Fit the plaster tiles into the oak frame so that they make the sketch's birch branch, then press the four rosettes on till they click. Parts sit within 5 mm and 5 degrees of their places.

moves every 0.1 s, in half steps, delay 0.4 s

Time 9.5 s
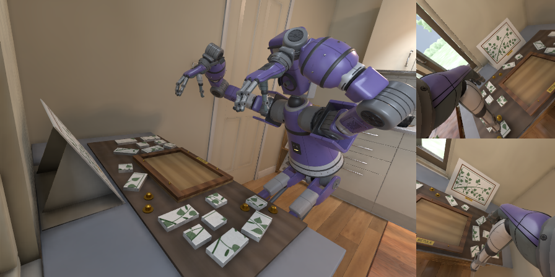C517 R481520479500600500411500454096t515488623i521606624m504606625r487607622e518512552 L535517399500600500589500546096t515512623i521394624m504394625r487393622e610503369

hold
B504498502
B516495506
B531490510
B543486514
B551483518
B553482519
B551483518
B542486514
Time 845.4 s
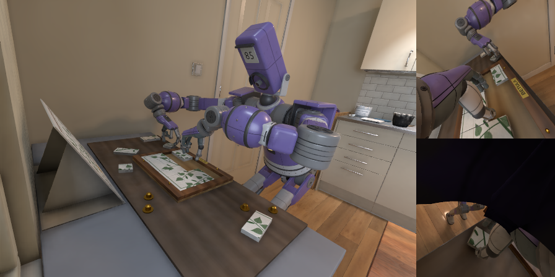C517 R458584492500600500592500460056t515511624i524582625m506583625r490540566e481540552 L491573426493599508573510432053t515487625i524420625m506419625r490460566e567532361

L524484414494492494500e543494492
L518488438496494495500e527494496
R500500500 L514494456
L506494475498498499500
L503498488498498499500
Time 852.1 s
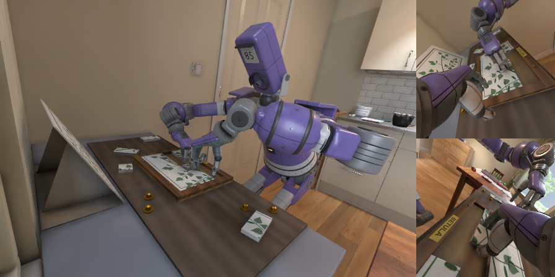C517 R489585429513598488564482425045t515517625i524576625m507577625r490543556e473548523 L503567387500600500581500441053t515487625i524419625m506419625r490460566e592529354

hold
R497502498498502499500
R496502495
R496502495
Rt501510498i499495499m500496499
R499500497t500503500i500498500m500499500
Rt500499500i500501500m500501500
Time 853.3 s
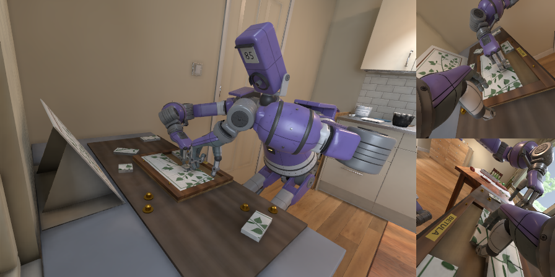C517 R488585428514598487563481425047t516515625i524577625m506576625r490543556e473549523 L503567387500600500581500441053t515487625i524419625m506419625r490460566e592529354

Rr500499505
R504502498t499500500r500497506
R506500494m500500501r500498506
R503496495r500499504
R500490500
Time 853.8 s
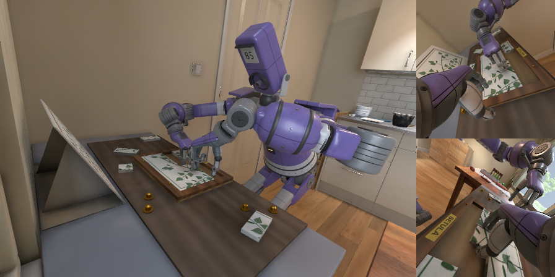C517 R488585428514598487564482425053t516513625i524580625m506581625r490543556e473549523 L503567387500600500581500441053t515487625i524419625m506419625r490460566e592529354

R498476503
R497464505500502500500t500498500i500503500m500503500
R490462512500506500500t500492500i500509500m500509500r500500501
R481468526503514499500t500487500i500514500m500514500r500500502e501478532
R465474547506524499500t500483500i500514501m500516500e505472555
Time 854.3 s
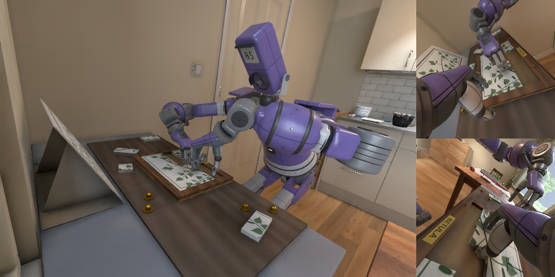C517 R489584427514598487564482425054t515512625i524580625m506581626r490540564e472549522 L503567387500600500581500441053t515487625i524419625m506419625r490460566e592529354

R453478567508534498500t500484499i500513500m500516500e513472577
R440486583508542498500t500490498e523478591
R432490592508548498500i500506499e534478600
R428496599510552499500m500501499e540476597
R429500600510552499500t500499500e544476587
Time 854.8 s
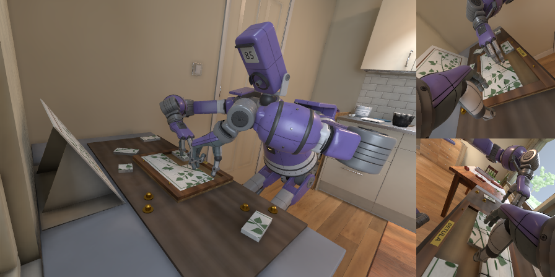C517 R484575433512598488555483418081t515499625i524595626m506595626r490540565e473543529 L503567387500600500581500441053t515487625i524419625m506419625r490460566e592528354

R429500600510552499500
R429500597509552501500
R427500600511552502500
R427500600509552501500
R429500597508552503500
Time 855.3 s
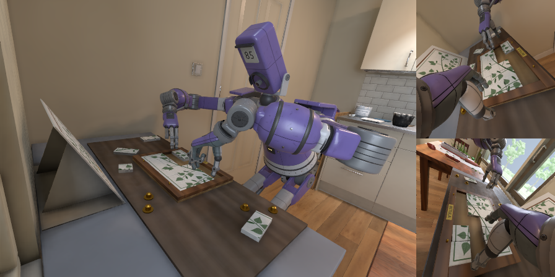C517 R466573458509599491514490401096t515489623i524603625m506605625r490540566e482537554 L503567387500600500581500441053t515487625i524419625m506419625r490460566e592528354

R427502600508554503500
R432504596507550504500
R436506590507546504500
R443516578505540503500
R452528564505536503500
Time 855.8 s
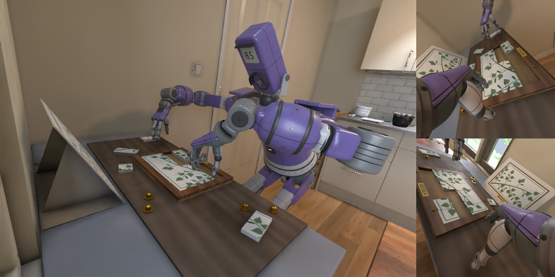C517 R447573485505600495466497406096t515489623i524603625m506605625r490540566e494533570 L503567387500600500581500441053t515487625i524419625m506419625r490460566e592529354

R465538547503526502500
R477542533502516504500
R487532520502510504500
R494520510502506501500
hold
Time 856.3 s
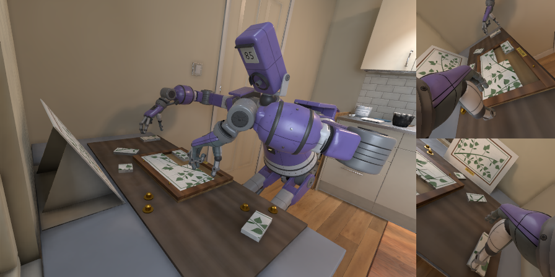C517 R430577507501600499431500428096t515489623i524603625m506605625r490540566e501530576 L503567387500600500581500441053t515487625i524419625m506419625r490460566e592529354

hold
hold
hold
R500500500
hold
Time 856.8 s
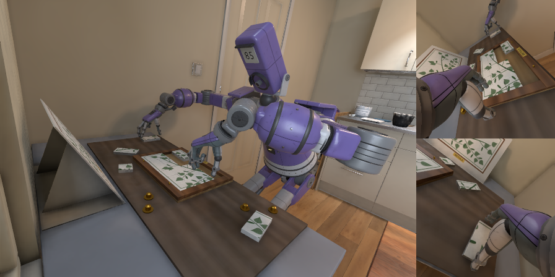C517 R427584513500600500424500434096t515489623i524603625m506605625r490540566e502531576 L503567387500600500581500441053t515487625i524419625m506419625r490460566e592529354

hold
R500510500
R499518502
R499518502
R500516500
R500512500
R500508500
hold
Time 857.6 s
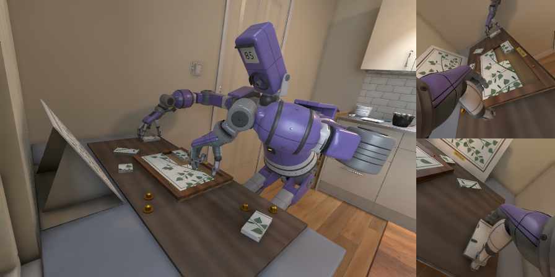C517 R427586513500600500424500434096t515489623i524603625m506605625r490540566e501531576 L503567387500600500581500441053t515487625i524419625m506419625r490460566e592529354

hold
R500500500t500503501m500496500
Rt500508501i501500500m500491500
Rt500512501i500499500m500487500
Rt500503501i500497501m500499501
Rt500507502i499495501m500497501r500500498
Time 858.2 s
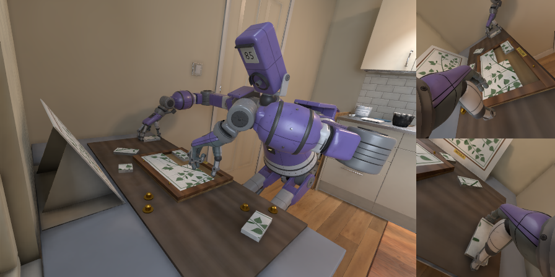C517 R427589513500600500425500434096t515489623i524604625m506605625r490540566e501531576 L503567387500600500581500441053t515487625i524419625m506419625r490460566e592529354

Rt500512503i500495501m500496501r500500497
R500500500r500500497
R500494500r500500497
R500486500r500500497
R500476500t501513503
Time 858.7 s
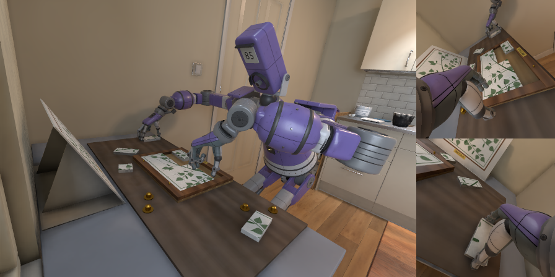C517 R427588513500600500425500434096t515490624i524602625m506601625r490540565e501531576 L503567387500600500581500441053t515487625i524419625m506419625r490460566e592529354

R500470500r500501497
R500474500
R500482500
R500488500r500501498
hold
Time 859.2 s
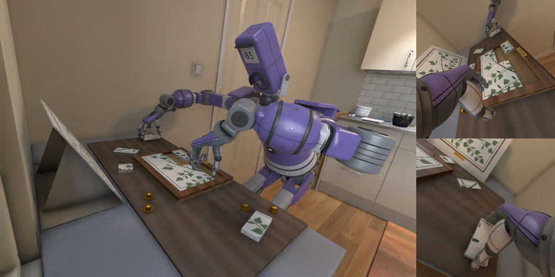C517 R427585513500600500425500434096t515490624i524601626m506601626r490540560e501531576 L503567387500600500581500441053t515487625i524419625m506419625r490460566e592529354

hold
Ri499497501r500501499
hold
hold
R508484488499508502500
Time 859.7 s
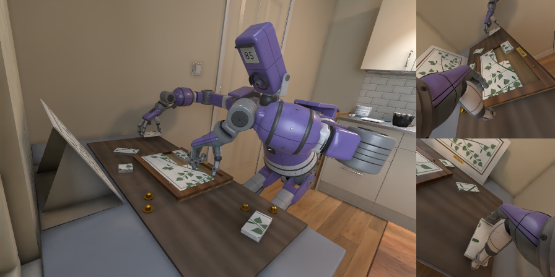C517 R427581513500600500425500434096t515490624i524601626m506601626r490542557e502530576 L503567387500600500581500441053t515487625i524419625m506419625r490460566e592529354

R518468471500520500500
R533462452502534501500
R545468434502546501500
R556480420502558504500
R562490407501568506500e431520437
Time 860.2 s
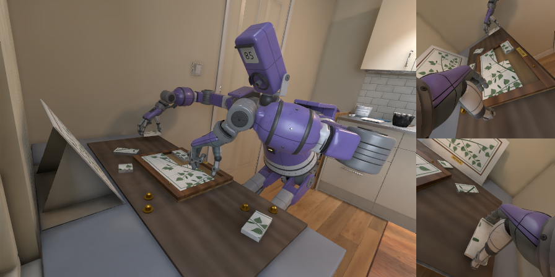C517 R428578510500600500420500440096t515491624i523603625m506602626r490543556e502530576 L503567387500600500581500441053t515487625i524419625m506419625r490460566e592529354

R564496403501572506500e413520409
R564496403501570506500e405522378
R554500418500560504500t499511502i500495501m500495500e420522376
R547500430500550504500e438510385
R543502440502542501500e453472394
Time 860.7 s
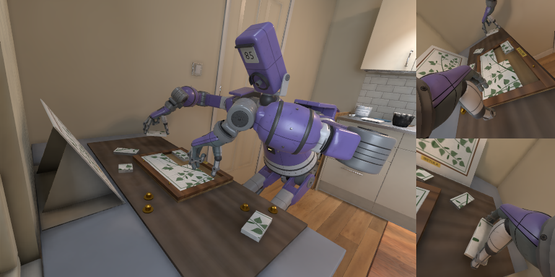C517 R441574491497600502401498483096t515491624i523603625m506602626r490543556e493533569 L503567387500600500581500441053t515487625i524419625m506419625r490460566e592528354

R546504435502544501500e462420385
R549504427501552503500t501513503i500498500e473394367
R549502427500556504500e489402358
R545508436498552506500e502438373 Le500500500
R539514447500542504500e510468395
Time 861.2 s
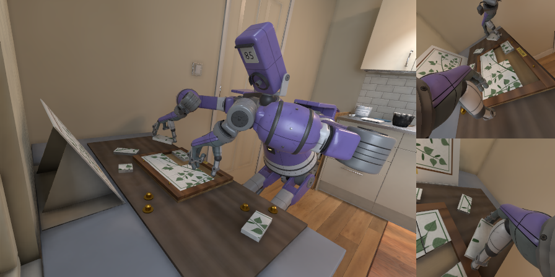C517 R455574471495600503406494532096t514490624i523601626m506601625r490543556e474534539 L503567387500600500581500441053t515487625i524419625m506419625r490460566e592528354

R529520459499530502500e512480422
R517518473497518501500e511488450
R510514485499510502500e507492471
R504510493500504500500e504494486
R501514498e504494490
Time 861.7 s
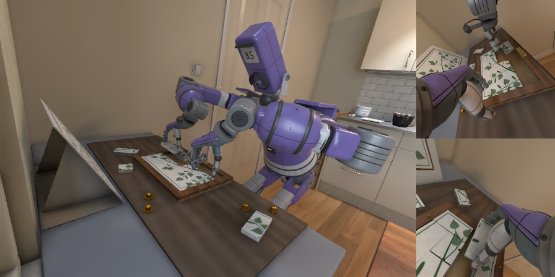C517 R467576454492599506429490570096t514490624i524601626m506601625r490543556e472514505 L503567387500600500581500441053t515487625i524419625m506419625r490460566e592528354

R500516500e502494497
hold
hold
hold
hold
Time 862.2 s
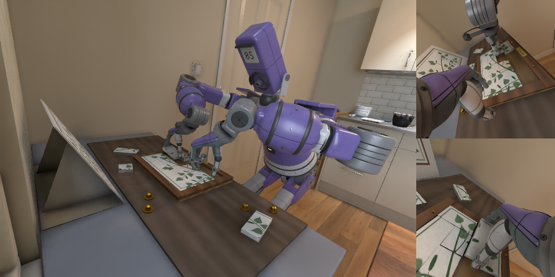C517 R469580451492599506435490575096t514490624i524601626m506601625r490543556e474512498 L503567387500600500581500441053t515487625i524419625m506419625r490460566e592529354

Rt502513503
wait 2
R499502502497502486500e500492512
R496506502497504475500e500486519
R496508502498502480500
R497510501
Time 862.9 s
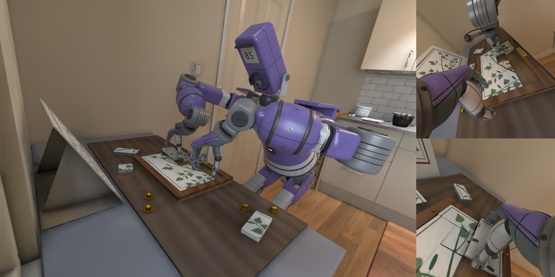C517 R469581451492599506434490575096t515490624i524601626m506601625r490543556e474512497 L503567387500600500581500441053t515487625i524419625m506419625r490460566e592529354

hold
R498502499
R497500498t500514503
R498500496
hold
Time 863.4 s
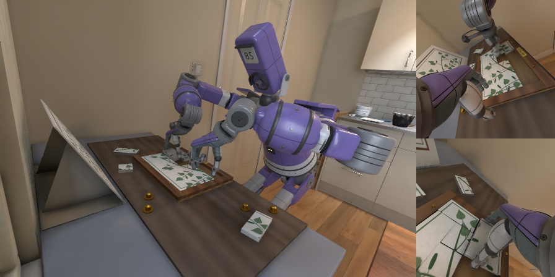C517 R468583452504600505435499576096t516490624i524601626m506601625r490543556e474511499 L503567387500600500581500441053t515487625i524419625m506419625r490460566e592529354

hold
R500496500
R502494501499502502500
R502494504492502509500
R504498505487500513500
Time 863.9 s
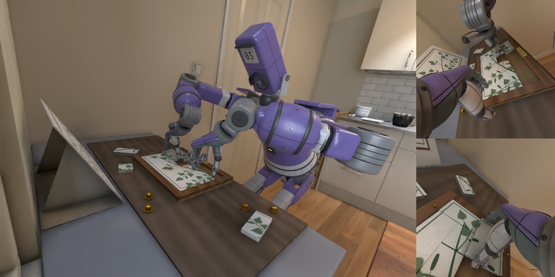C517 R468583451504600505435499576096t515490624i524602626m506601625r490543556e474511499 L503567387500600500581500441053t515487625i524419625m506419625r490460566e592529354

R503498502489500510500
hold
R500500500
hold
hold
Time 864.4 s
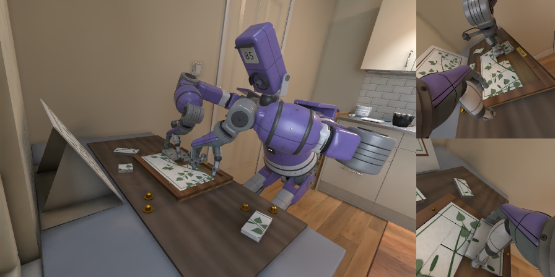C517 R468582452499600499435500576096t515490624i524602626m506601625r490543556e474510501 L503567387500600500581500441053t515487625i524419625m506419625r490460566e592529354

hold
R502498501494498510500e502490504
R502498504489496517500
R502502504491496511500t499513503
R500508500
R500506500499500502500
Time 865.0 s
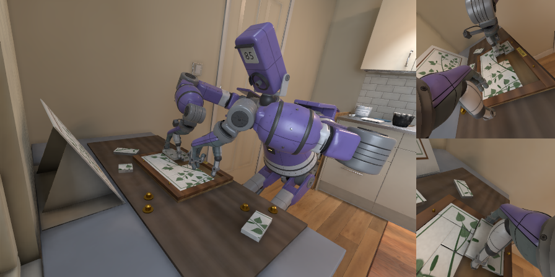C517 R468582452496600497435500576096t515490624i524602626m506601625r490543556e474510502 L503567387500600500581500441053t515487625i524419625m506419625r490460566e592529354

R502502501
R503500502
R502500504t501514503i500498501
R502500504
hold
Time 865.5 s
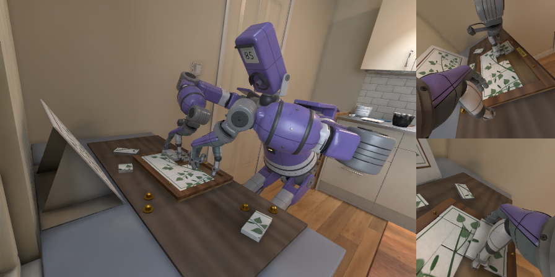C517 R468583452489599491434499575096t514490624i524602626m506601625r490543556e474509503 L503567387500600500581500441053t515487625i524419625m506419625r490460566e592529354

R500498500
R498496499501500498500
R495494497508500491500t499512502m500494501
R495496497512500484500
R498498496509500489500
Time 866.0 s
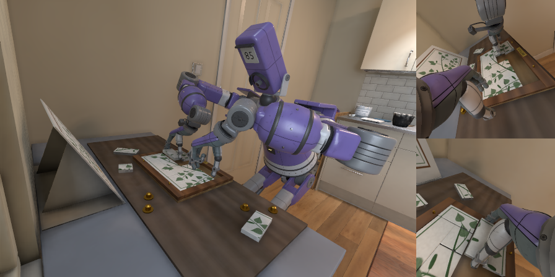C517 R469583452489599491434499575096t516492624i524603625m506602625r490543556e474509503 L503567387500600500581500441053t515487625i524419625m506419625r490460566e592529354

hold
R500500500
Rt500510503i500495502
hold
hold
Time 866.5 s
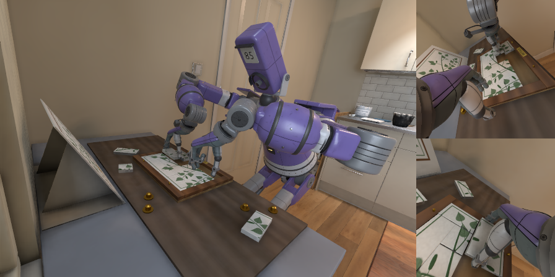C517 R468582452496600498434499575096t515492624i524604625m506603625r490543556e474509502 L503567387500600500581500441053t515487625i524419625m506419625r490460566e592529354

R503500495511500505500
R505500492518502509500
R503504492515502507500
R499508497
R500510500
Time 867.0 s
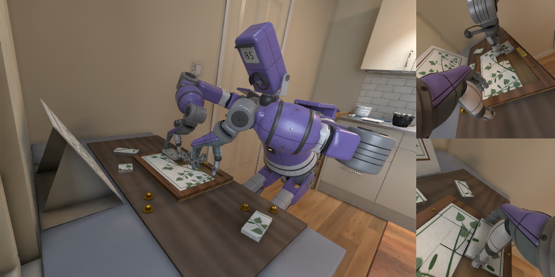C517 R468582452496600499434498575096t515491624i524602626m506601626r490543556e474509502 L503567387500600500581500441053t515487625i524419625m506419625r490460566e592529354

R502510501
R500508500t501513503i499497501m500495500
R500506500
hold
hold
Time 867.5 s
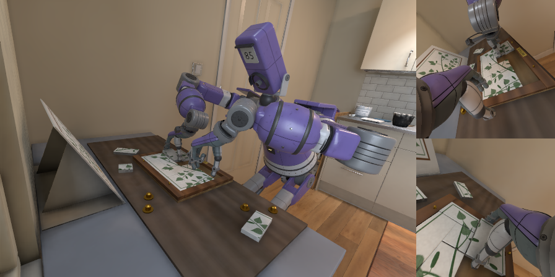C517 R469584451492599508435489575096t515491624i524602626m506601626r490543556e475510495 L503567387500600500581500441053t515487625i524419625m506419625r490460566e592529354

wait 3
R499500502
R499500502498498499500t500508502i500497501m500495501
Rt500503501i500499500m500498500
Rt500499500i500501500m500501500
Rm500502500
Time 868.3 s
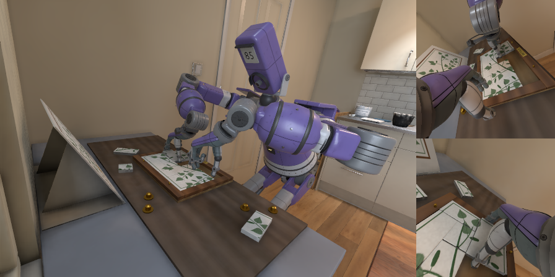C517 R469585451492599507435489575096t515492624i523603625m506602625r490543556e475511495 L503567387500600500581500441053t515487625i524419625m506419625r490460566e592529354

Rt500499500i500502499
Rm500502500
hold
R498500503i500503499e502492501
R495500504m500501500r500499503
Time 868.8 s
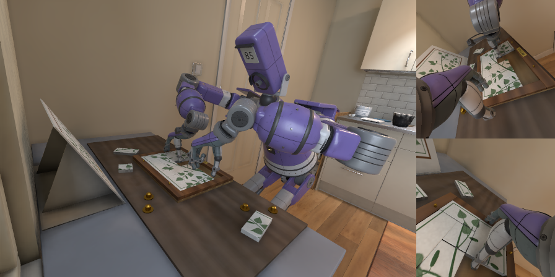C517 R469585451492599507434490575096t515490624i523602625m506603625r490543556e475511495 L503567387500600500581500441053t515487625i524419625m506419625r490460566e592529354

R496496502r500499504 L500500500
R500492500r500499503
R501478498
R498468499r500499501
R485466502501492498500i501503499r500499503
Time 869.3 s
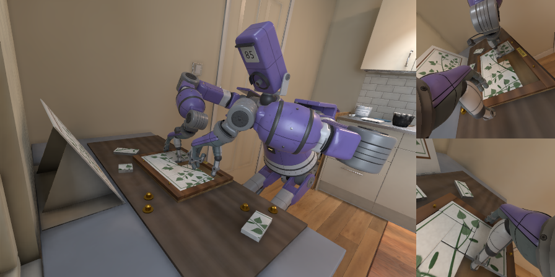C517 R468585452493600507434490575096t515488623i523601626m506605625r490542558e475510496 L503567387500600500581500441053t515487625i524419625m506419625r490460566e592528354

R466468505501484498500r500499505
R440470509500472496500
R415474510499460494500r500500503
R392484514497448493500e497494576
R377494514497442493500r500500501e493516586
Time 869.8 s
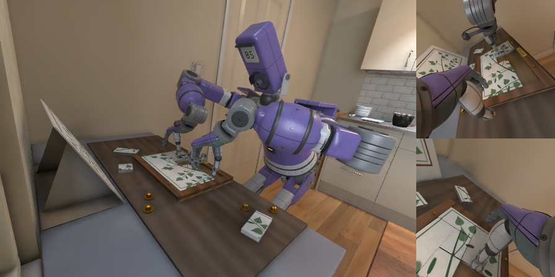C517 R466578452493600507431490572096t515489623i523602626m506605625r490541562e475507498 L503567387500600500581500441053t515487625i524419625m506419625r490460566e592528354

R379500515497442493500e491538582
R382506517496444495500e495534568
R396516514497450498500
R413528511497458498500
R436538507497468498500
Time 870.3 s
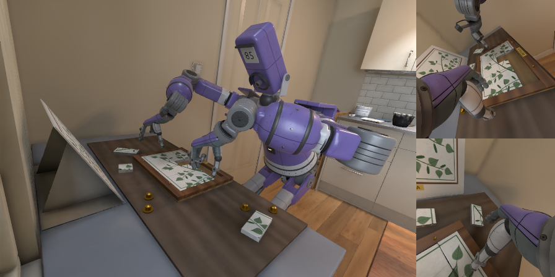C517 R440573455497600503407496537096t515489623i524603625m506605625r490540566e474506515 L503567387500600500581500441053t515487625i524419625m506419625r490460566e592529354

R455542507497478501500
R473536504497488501500
R487524501497494501500
hold
R500504500
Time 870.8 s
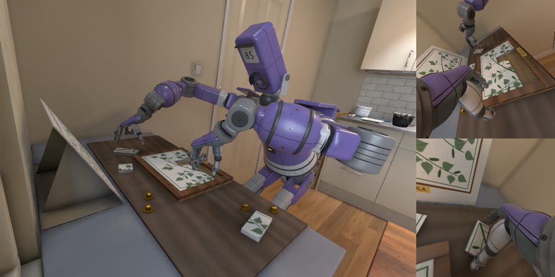C517 R417580458501600501400501499096t515489623i524603625m506605625r490540566e473515525 L503567387500600500581500441053t515487625i524419625m506419625r490460566e592528354

hold
hold
hold
R500510500
R500518500
R500520500
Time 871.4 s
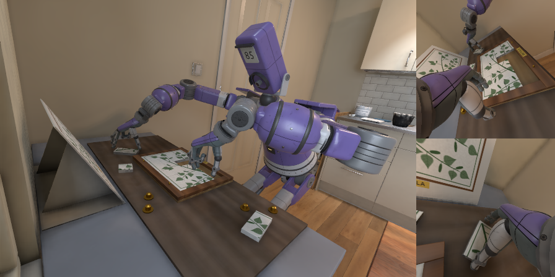C517 R415584458500600500400500495096t515489623i524603625m506605625r490540566e472518526 L503567387500600500581500441053t515487625i524419625m506419625r490460566e592528354

R500516500
R500512500
Ri500502499e499496494
R500504500
Ri500502499
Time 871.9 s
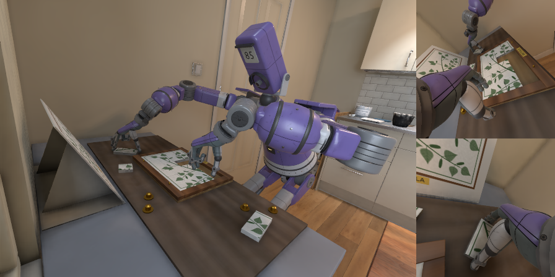C517 R415587458500600500400500495096t515489623i524603625m506605625r490540566e472520526 L503567387500600500581500441053t515487625i524419625m506419625r490460566e592528354

Ri500503499
Rt500509501i500501500m500495500
Rt500514501m500489500
Rt500502501m500488500
R500500500t500504501i500496501m500499500
Rt500511503i500495502m500498501r500500498
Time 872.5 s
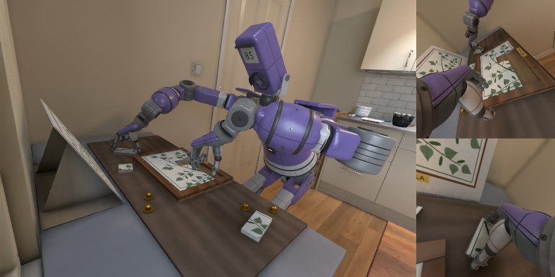C517 R415589458500600500400500495096t515489623i524604625m506605625r490540566e472520525 L503567387500600500581500441053t515487625i524419625m506419625r490460566e592529354

Rt500519503i500495502m500498501r500500497
R500496500502500501500t500517503m500495500
R500492500t500514502i499493502m500494500r500500497
R500482500r500500497
R500472500
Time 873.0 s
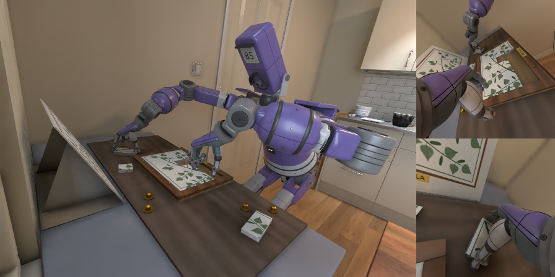C517 R415589458500600500400500495096t515490623i524603625m506602625r490540565e472519525 L503567387500600500581500441053t515487625i524419625m506419625r490460566e592529354

R498470499r500501497
R498476499
R500484500
Rr500501498
hold
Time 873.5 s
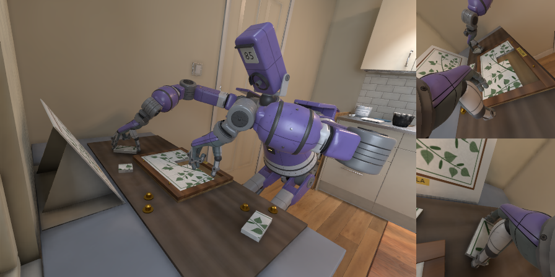C517 R415585458500600500400500495096t515492624i524603625m506603625r490541560e472518526 L503567387500600500581500441053t515487625i524419625m506419625r490460566e592529354

hold
Rt501514503r500501499
hold
hold
hold
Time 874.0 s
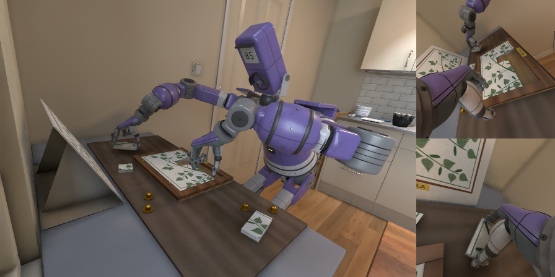C517 R415582458500600500400500495096t515492624i524603625m506603625r490542557e472517526 L503567387500600500581500441053t515487625i524419625m506419625r490460566e592529354

R513482494500492500500
R531466489498480499500
R552462481499464497500e511478531
R574468474499450497500
R594478465498436496500
R606490461496428495500
R612496458496424495500e508504529
